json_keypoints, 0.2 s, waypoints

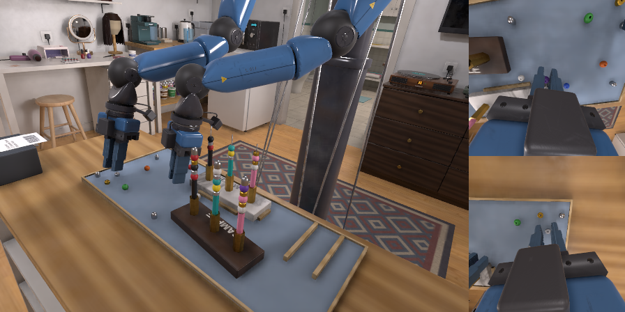R 591 -260 46, 29 6 -96, 20 -98 0, 19. L 518 -104 50, 16 -6 -98, -32 -95 1, 14. Base. Camera 892 354 404, -71 -55 -45, -64 77 7
{"right": {"points": [556.8, -266.3, 160.5, 587.5, -240.3, 45.7, 595.3, -278.8, 45.8]}, "left": {"points": [497.9, -96.7, 167.7, 512.2, -120.0, 49.6, 522.9, -88.0, 49.4]}, "base": [0.0, 0.0, 0.000]}

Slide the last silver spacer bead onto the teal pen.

{"right": {"points": [556.7, -266.3, 160.4, 587.6, -240.4, 45.6, 595.5, -279.0, 45.8]}, "left": {"points": [491.0, -89.5, 207.6, 506.2, -111.2, 89.5, 516.1, -81.6, 89.5]}, "base": [0.0, 0.1, 0.000]}
